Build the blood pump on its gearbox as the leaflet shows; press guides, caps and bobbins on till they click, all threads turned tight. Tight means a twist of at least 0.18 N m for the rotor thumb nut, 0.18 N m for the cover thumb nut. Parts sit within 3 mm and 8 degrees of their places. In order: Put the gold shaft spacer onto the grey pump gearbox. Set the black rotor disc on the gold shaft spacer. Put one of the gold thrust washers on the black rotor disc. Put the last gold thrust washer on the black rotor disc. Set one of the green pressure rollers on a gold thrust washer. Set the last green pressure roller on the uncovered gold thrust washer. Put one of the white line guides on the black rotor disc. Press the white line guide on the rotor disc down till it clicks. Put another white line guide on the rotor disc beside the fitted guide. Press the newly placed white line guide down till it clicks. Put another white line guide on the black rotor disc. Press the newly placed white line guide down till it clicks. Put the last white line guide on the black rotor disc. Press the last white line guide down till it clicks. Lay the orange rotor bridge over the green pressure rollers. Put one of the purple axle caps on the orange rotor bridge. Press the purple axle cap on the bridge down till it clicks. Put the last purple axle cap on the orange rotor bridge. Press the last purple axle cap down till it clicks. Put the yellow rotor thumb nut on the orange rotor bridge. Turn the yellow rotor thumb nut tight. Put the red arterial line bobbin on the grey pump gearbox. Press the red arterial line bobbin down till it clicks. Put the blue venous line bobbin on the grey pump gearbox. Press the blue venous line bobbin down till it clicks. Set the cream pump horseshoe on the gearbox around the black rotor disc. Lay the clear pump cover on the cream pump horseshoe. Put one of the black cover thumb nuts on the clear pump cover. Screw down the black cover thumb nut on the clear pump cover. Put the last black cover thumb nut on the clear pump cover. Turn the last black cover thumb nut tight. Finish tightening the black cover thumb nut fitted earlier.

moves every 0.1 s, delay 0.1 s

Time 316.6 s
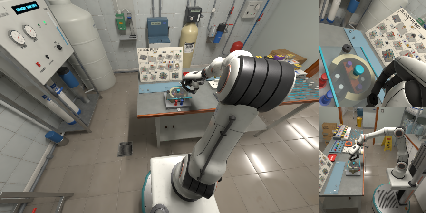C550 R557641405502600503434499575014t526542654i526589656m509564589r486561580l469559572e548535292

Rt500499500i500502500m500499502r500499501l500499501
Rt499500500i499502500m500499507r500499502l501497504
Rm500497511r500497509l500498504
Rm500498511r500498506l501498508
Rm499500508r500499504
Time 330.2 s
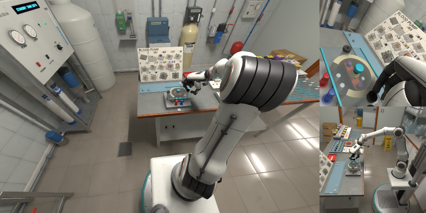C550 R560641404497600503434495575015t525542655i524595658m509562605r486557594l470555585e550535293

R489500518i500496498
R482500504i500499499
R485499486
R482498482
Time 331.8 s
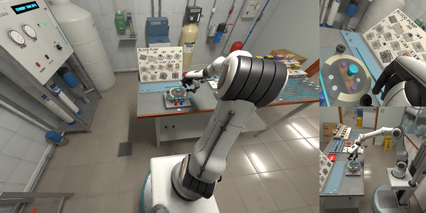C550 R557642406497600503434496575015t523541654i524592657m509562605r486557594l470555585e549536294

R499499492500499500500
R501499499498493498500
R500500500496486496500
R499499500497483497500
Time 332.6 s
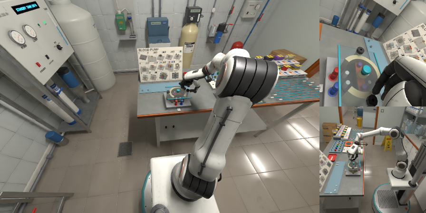C550 R556641404501600500411501546014t525542654i524592657m509562605r486557594l470555585e552540303

R499499499499485501500
R500499499499491501500
hold
hold
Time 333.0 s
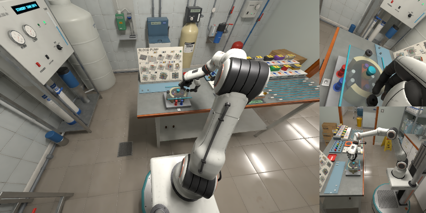C550 R556641404501600499405501532014t525542654i524592657m509562605r486557594l470555585e554543307

R499499499500500500500
Rt500502501i501497500
R500500500t500504501i501495500
R500501500t500504500
R500501499t500499500i500495500
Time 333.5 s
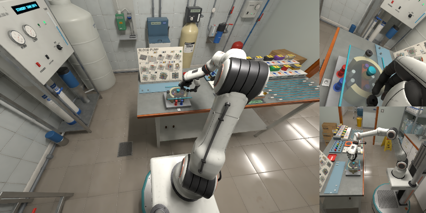C550 R556642404501600499405501532010t525544655i525589657m509562605r486557594l470555585e554543308

Ri500495500
Rt500503498i500496498l501501499
Rt501514494i502488493m500500496r500501497l501501497
Rt502522490i504480488r500500496l501501496
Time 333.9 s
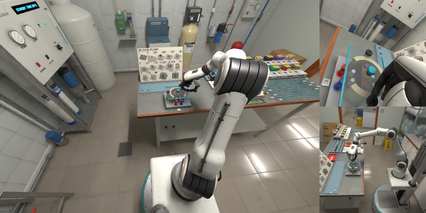C550 R556642404501600499405501532009t525543654i525586657m509562605r486557594l470556584e554543308

Rt502518492i503483491m500500495r500500496
Rt502514495i503487494m500500495r500500496l501501496
Ri502487495r500500496
Rt502516494i503485493m500500496r500500496l501501497
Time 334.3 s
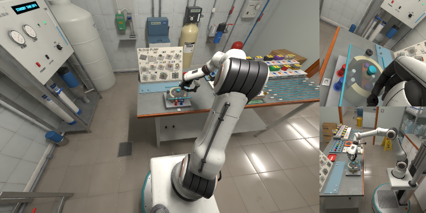C550 R556642404501600499405501532007t524546654i526585656m509562598r486557588l470557579e554543307

Rt502512496i502488495m500500496r500501496l500500497
Rt502512495m500500496r500501496l500500497
Rm500500496r499501496l500501497
Rt501511496i501489495m500500496r499501496l500501497
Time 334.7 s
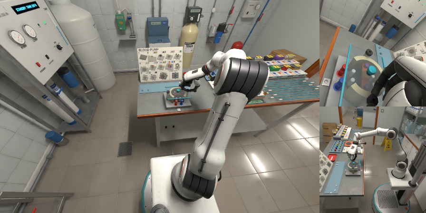C550 R556642404501600499405501532007t524546654i526585656m509562593r487558583l470557576e554543307

Rm500501497
R499499499500501500500m500502498r500502498l500501498
R500499499500508500500
R500499499500515500500
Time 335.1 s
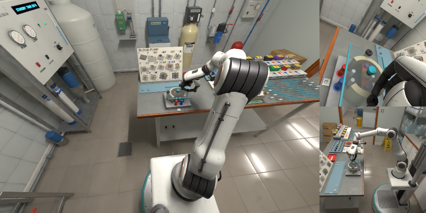C550 R556642404500600499406501534008t524545654i525585656m509563590r486559580l469559573e554542306

R500499499501518499500t502511495m500500499r499502499
R501499499501518499500t502514494i502487494
R501499498501518500500t503517493i503484492
R500499498500519500500t502516493i503485492
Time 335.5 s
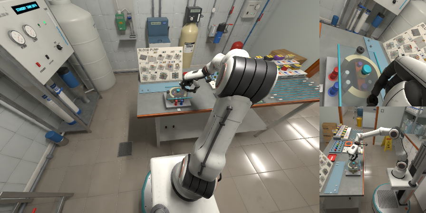C550 R556642404501600499419501558008t524545654i525585656m509564589r486561579l469559572e551538299

R500499499500518499500t502512495i502488494r500501499l500501499
R500499499501518499500t503515494i503486493
R500499498501518499500t503517492i503483492
R500499498501519499500t503515494i503486494
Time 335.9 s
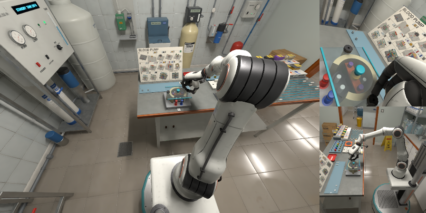C550 R557642404500600499435501576008t524545654i525585656m509564589r486561579l468560572e549536294

R500499499501518500500t503517492i503483492l501499501
R501499499501518500500t504520491i504481490
R500499498500518499500t504523489i504479488
R500499498500519499500t504522490i503479489
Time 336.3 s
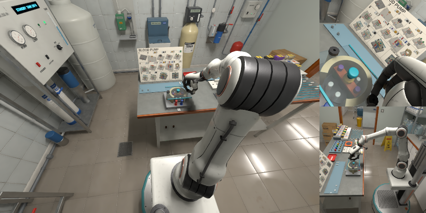C550 R557642404500600499459501591007t524546654i526585656m509564589r486561579l469560572e545533288

R500499498500519499500t504518492i499483491m500501499
R499499498500518499500t505519491i497482490
R501499498500518499500t505517492i503484492
R501499498500518499500t504515494i502487494
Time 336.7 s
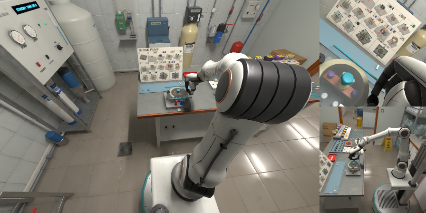C550 R557642404500600499487501599007t523546654i525585656m509565588r486562579l469559572e542531283

R501499498500518499500t505517493i502484492m500500501
R501499498500517499500t505521491i503481490
R501499498500517499500t506523489i505478488m500499501
R501499498500516499500t506525488i505477487
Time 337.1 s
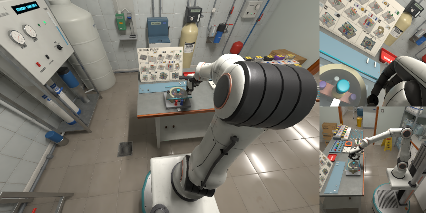C550 R557642404500600499516501599007t523546654i525585656m509565589r486562579l469559572e540531279

R501499498500517500500
R502499498500519500500
R502499498500517500500
R502499498500512500500
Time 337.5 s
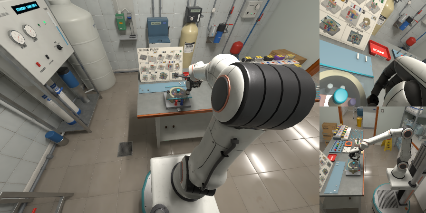C550 R557642404500600500540500592007t522546654i525585656m509564589r486562579l469559572e539531279

R502499498499509499500
R502499498499508499500
R502499498500507500500
R502499498500507501500
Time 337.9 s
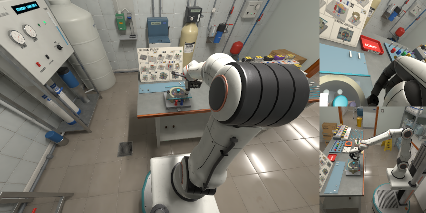C550 R557642404501600499550500587007t521546654i525585656m509564589r486562579l469559572e538531280

R501499499500499500500
hold
Rt509525488
hold
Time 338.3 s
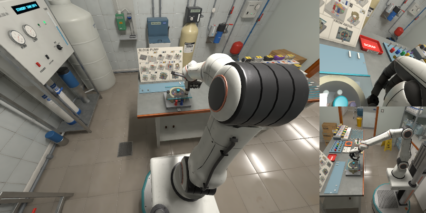C550 R556642404501600500549500587007t522546654i525585656m509564589r486562579l469559572e538531280

hold
Rt506519491i503483491
R501498499t502507498i501494498
Rt500499500i500500501
Rt500499500i500501500
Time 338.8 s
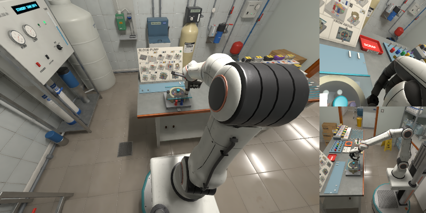C550 R557642404501600500549500587008t522545654i525585656m509564589r486562579l469559572e538531280

Rt501499499i500501499
Rt501499499i500502499
Rt501495500i499506499m500499503r500499502l500499502
Rt501494501i499508500m500499508
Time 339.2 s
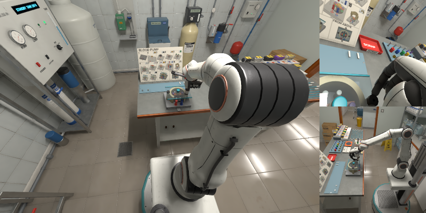C550 R557642404501600499550500587013t522542654i525589656m509564589r486561579l469559572e538531280

Rt502495501m500497510r500497509l501497507
Rt501499500i499502500m500498510r500498505l501499504
R500497499t501503500i500498500m500500508r500498509l501498508
R498486499m500501506r500499507l501499506
